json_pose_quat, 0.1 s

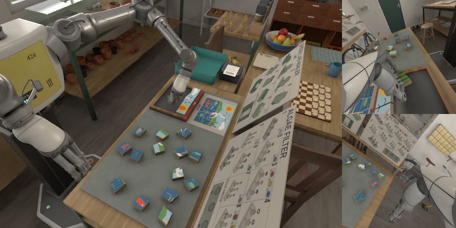R 487 -177 342, 0 0 -100, 100 0 0, 104, tips 9 -10 133, 25 112 135, 7 113 135, -11 113 131. L 487 439 76, -24 -7 -97, -24 97 -1, 27, tips 15 -20 123, 17 -78 123, 7 -49 68, -11 -46 60. Base. Camera 874 -339 835, -32 63 -70, 89 46 1
{"right": {"position": [0.487, -0.177, 0.342], "rotation": [0.000, -0.707, -0.707, 0.001], "gripper": 0.104, "thumb": [0.009, -0.010, 0.133], "index": [0.025, 0.112, 0.135], "middle": [0.007, 0.113, 0.135], "ring": [-0.011, 0.113, 0.131]}, "left": {"position": [0.487, 0.439, 0.076], "rotation": [0.124, 0.118, -0.985, 0.019], "gripper": 0.027, "thumb": [0.015, -0.020, 0.123], "index": [0.017, -0.078, 0.123], "middle": [0.007, -0.049, 0.068], "ring": [-0.011, -0.046, 0.060]}, "base": [0.000, 0.000, 0.000]}

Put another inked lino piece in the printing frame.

{"right": {"position": [0.486, -0.177, 0.343]}, "left": {"position": [0.492, 0.495, 0.075], "rotation": [0.133, 0.062, -0.989, 0.008], "gripper": 0.011, "thumb": [0.015, -0.032, 0.120], "index": [0.019, -0.068, 0.120], "middle": [0.007, -0.048, 0.068]}}
